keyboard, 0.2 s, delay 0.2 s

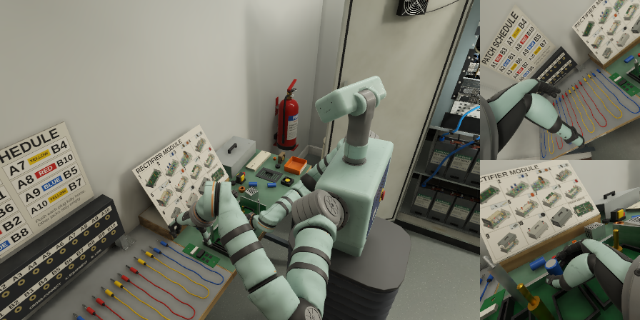R -107 953 912, -88 44 -20, -22 0 98, 24, tips 14 20 105, 21 57 106, 5 57 105. L -149 622 548, 0 100 0, 92 0 -38, 81, tips 13 10 103, 20 -89 104, 6 -89 105. Base. Camera 995, -2 57 82, 100 4 0

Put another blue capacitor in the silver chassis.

R> z15
